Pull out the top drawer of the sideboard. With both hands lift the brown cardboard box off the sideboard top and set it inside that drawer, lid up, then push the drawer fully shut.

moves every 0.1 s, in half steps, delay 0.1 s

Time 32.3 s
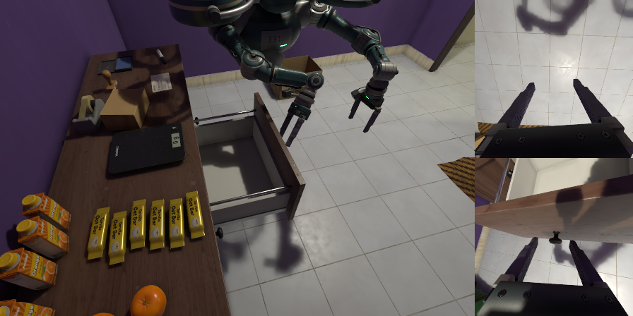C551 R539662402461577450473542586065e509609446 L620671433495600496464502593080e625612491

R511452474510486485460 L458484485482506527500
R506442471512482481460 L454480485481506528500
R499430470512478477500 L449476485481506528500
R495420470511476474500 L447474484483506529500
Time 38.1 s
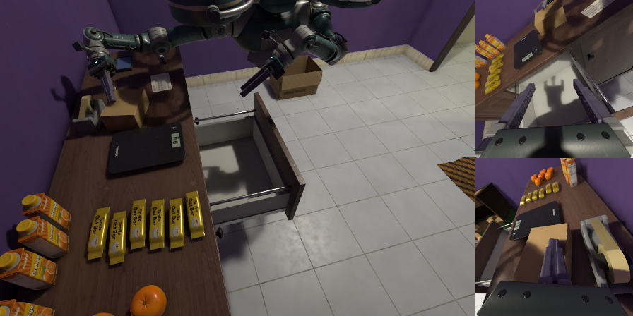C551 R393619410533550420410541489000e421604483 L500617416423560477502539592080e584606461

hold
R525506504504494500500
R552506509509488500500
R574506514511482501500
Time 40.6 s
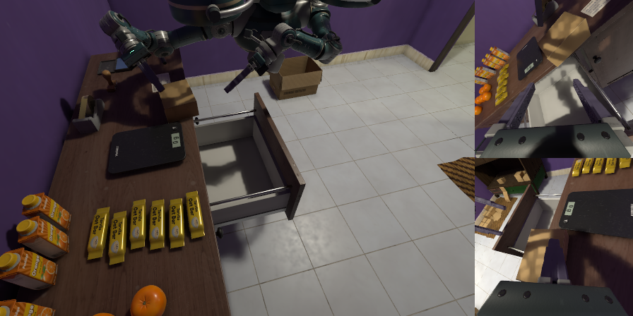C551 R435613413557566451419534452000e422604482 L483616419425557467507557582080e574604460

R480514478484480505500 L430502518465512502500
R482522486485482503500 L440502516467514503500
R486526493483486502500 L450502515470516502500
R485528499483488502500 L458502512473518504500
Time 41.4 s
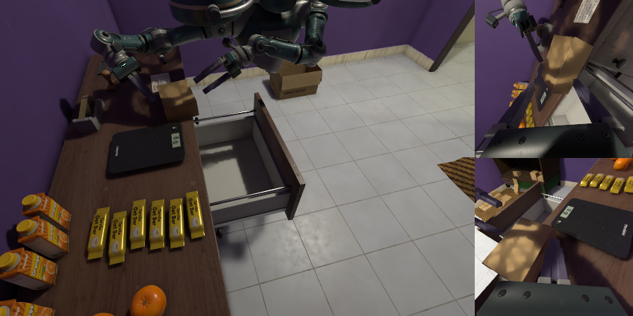C551 R428621411565558451431519430000e422605481 L463617425415539463517585550080e565608462

R492522516490494502500 L481498506485512503500e498494499
R494518515491494500500 L484498505487512503500e498492499
R493516514491494500500 L486498506488512501500
R493514514493494501500 L488498505490510502500
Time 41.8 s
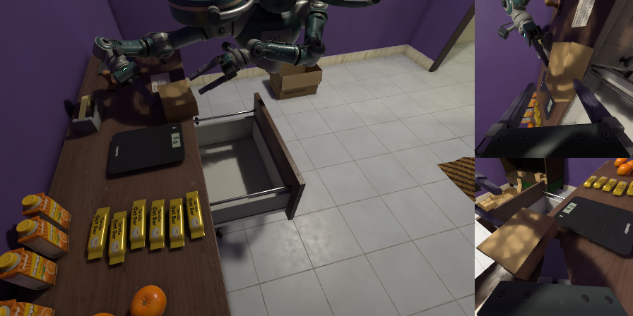C551 R427625414567555450434513426000e423609483 L459616426412534468520590539080e564607462

R494512511496496500500 L491500504493506501500
hold
R500500500500500500500
hold
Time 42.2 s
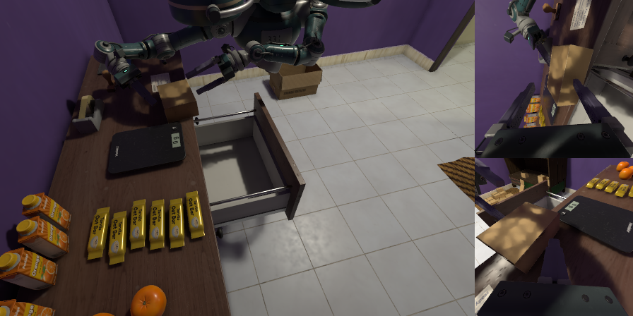C551 R426627415568553450436511424000e423610483 L458616427410532469521591535080e563607462

hold
R508500502499500502500 L500498500499502502500
R513500505498500504500 L498498499
R518502509498500504500 L496500498
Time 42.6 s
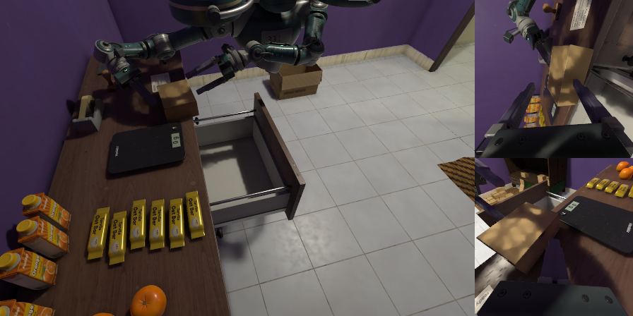C551 R427627415568554450436510424000e423611484 L458616427410531470520592534080e563607462

R518500509498498504500 L496500500500502500500
R518500509497498505500 L494500499
R518500509 L495498497498502499500
R520500510498500504500 L494500499
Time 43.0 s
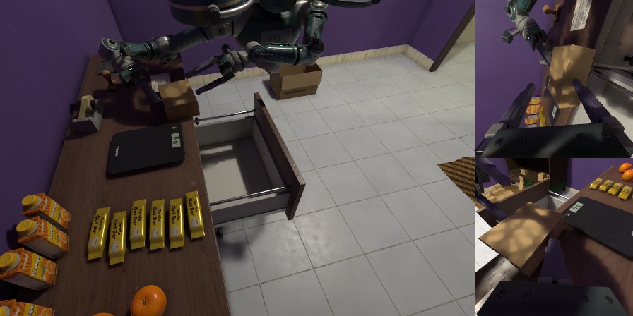C551 R430627417566555449436506424000e424615487 L457616426410531471521592534080e562606462

R520500510498500504500 L495500497
R514500507
hold
hold
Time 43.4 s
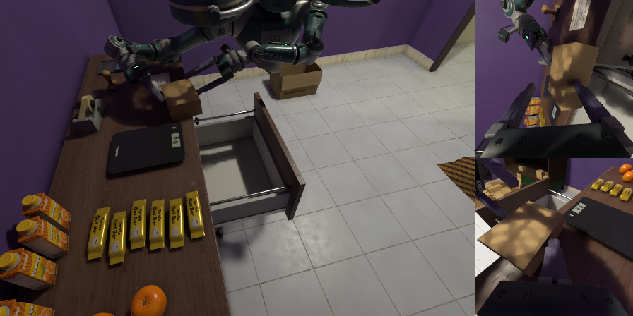C551 R432627418564556448435504424000e425617489 L457616426410533471523591534080e562605462

R508488502499498497500 L494484499497498505500
R509474500498500495500 L496470500496498507500
R509462500499502493500 L496456500495496509500
R507458499500504491500 L496454500495494509500
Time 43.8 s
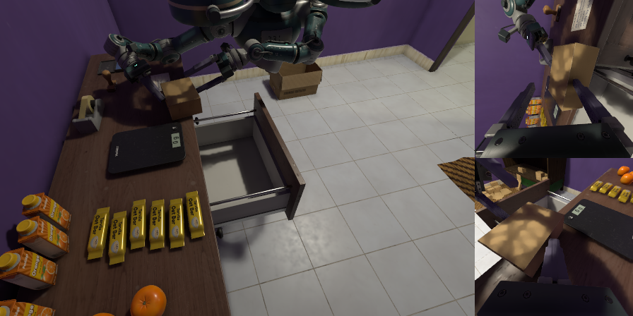C551 R432624418564555446434505425000e424616489 L457613426410532471521592533080e562604462

R507460499497504492500 L494456499497494510500
R507466499497502492500 L496462500498496508500
R509478500498500495500 L495474497
L495488497497498505500
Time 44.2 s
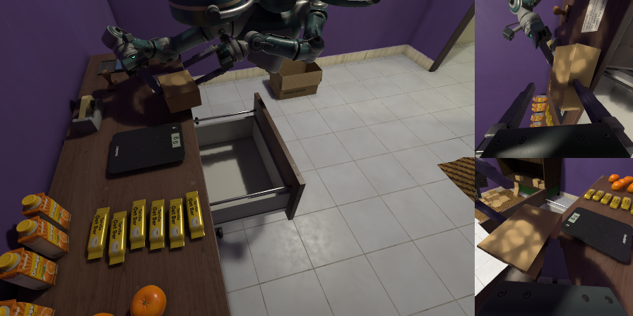C551 R433616418564551443431507428000e424615488 L457605427410528468517593533080e562603462

hold
hold
hold
R525506490500492496500 L511504488500498500500e511496497
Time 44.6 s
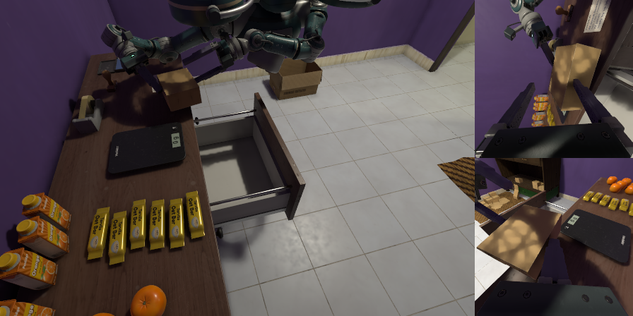C551 R433616418564551443431507428000e424615488 L457605427410528467517593533080e562603462

R547514479499488493500 L530510477502496496500
R569518466499484488500 L550514465505492491500
R581518461497480487500 L560516461506490489500
R587516457497478487500 L566516460506490488500
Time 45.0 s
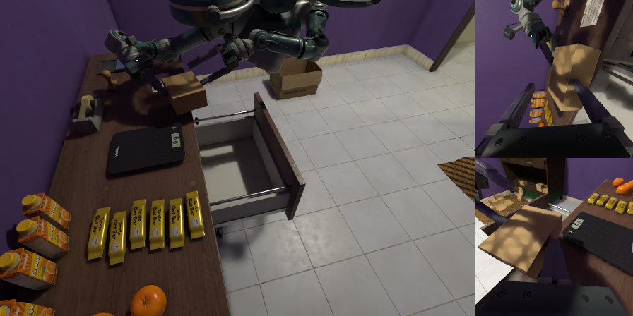C551 R441618413570547447436510424000e425617486 L465607423413534465521591536080e569601460

R586514459497478489500 L566516460507490490500
R583510462497478492500 L560512461507490490500
R576508467498480495500 L554510465505490491500
R565508470498482499500 L545508469504490493500e525488499
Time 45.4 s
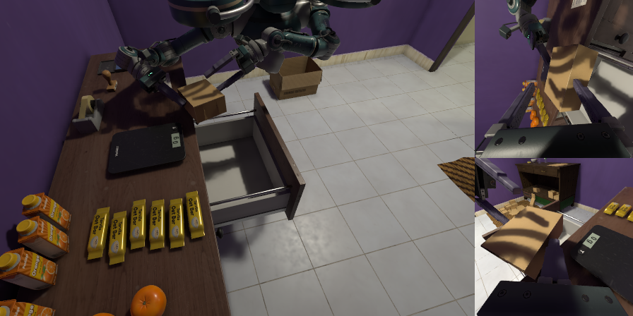C551 R457621404579542456447512416000e425615479 L478610416419544462527586543080e576599460

R558510474499482502500 L539510473503490495500
R550510477499482506500 L533512475505490496500
R545510478499484506500 L529512474505490496500
R543510477500484509500 L527510474505490496500
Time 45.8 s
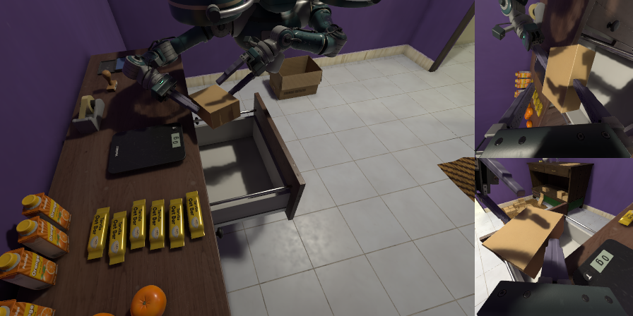C551 R467623398582544464456510411000e427610472 L487613411424551459530583548080e580597460

R541510476499484511500 L525508473502488496500
R539506477500482513500 L523506473502488496500
R537504476500482513500 L521504473502488496500
R535500475500482513500 L519502472502488496500
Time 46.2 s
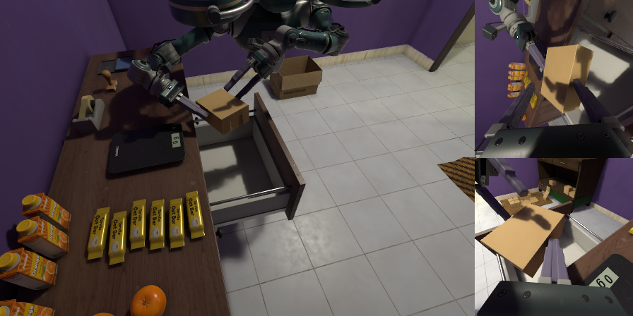C551 R474624393582550472464506407000e433610461 L492614407429556456530579553080e581596460

R533500475501482516500 L516500472501488498500
R533498475499482520500 L516498472503486499500
R534494473498480521500 L516496470503486499500
R534492473498480521500 L517494468504484497500
